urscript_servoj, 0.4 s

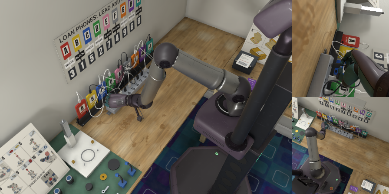R joints -38 62 -7 104 11 -56 -62, 599 276 65, 84 -24 -49, 33 94 12, 0, tips 17 37 105, 18 58 107, 6 43 70, -10 41 62, -22 40 56. Torso joints 685. Base. Camera -175 810 1168, 45 -47 -76, -72 -69 0
servoj([-0.6707, 1.0839, -0.1209, 1.8085, 0.1909, -0.9737, -1.0852])
rq_move(255)
set_thumb([0.017, 0.037, 0.105])
set_index([0.018, 0.058, 0.107])
set_middle([0.006, 0.043, 0.070])
set_ring([-0.010, 0.041, 0.062])
set_little([-0.022, 0.040, 0.056])
set_torso([0.685])
set_base([0.000, 0.000, 0.0000])

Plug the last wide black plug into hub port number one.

servoj([-0.6703, 1.0768, -0.1254, 1.8180, 0.1896, -0.9638, -1.0888])
rq_move(254)
set_thumb([0.019, 0.043, 0.102])
set_index([0.020, 0.048, 0.103])
set_middle([0.006, 0.043, 0.068])
set_ring([-0.010, 0.041, 0.061])
set_little([-0.021, 0.040, 0.055])
set_base([0.000, 0.000, -0.0003])
